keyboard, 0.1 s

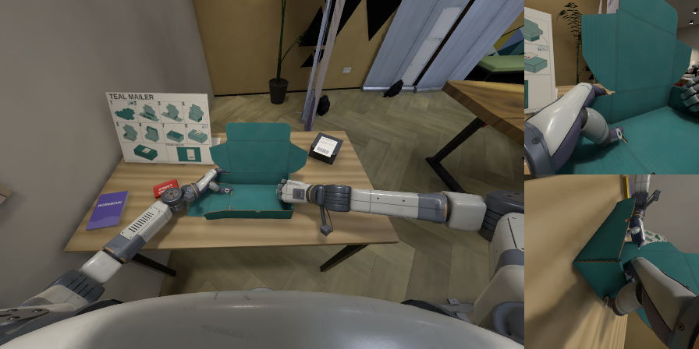R 102 584 362, -2 78 62, -100 -4 2, 14, tips 15 30 124, 21 59 123, 4 60 124, -13 61 122, -28 62 110. L -129 592 425, 81 56 16, -14 46 -87, 41, tips 16 -18 124, 22 -74 125, 4 -75 125, -13 -75 121, -28 -77 109. Base. Head 0 52. Camera 1399, 0 79 62, 100 0 0

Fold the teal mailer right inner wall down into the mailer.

R> r4 s2 k3 z50 thumb 0 -6 0 index 0 6 1 middle 0 7 1 ring 0 7 0 little 0 6 0 L> z7 thumb 0 -1 1
